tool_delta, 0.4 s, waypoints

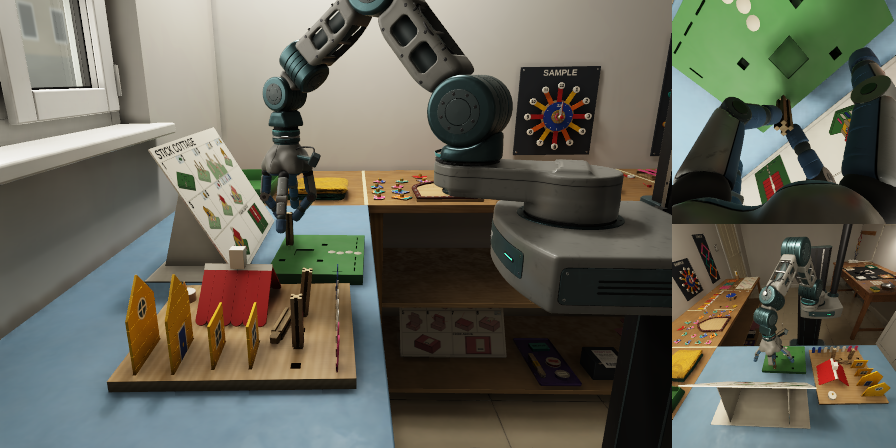R -111 288 1039, -1 100 0, -100 -1 6, 13, tips 0 -17 156, 98 0 156, 0 16 157, -97 0 156. Base. Camera 382, 0 29 96, 100 1 0

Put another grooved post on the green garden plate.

R500500501500500500513t500494501i517500490m500507500r478500487 B500500500
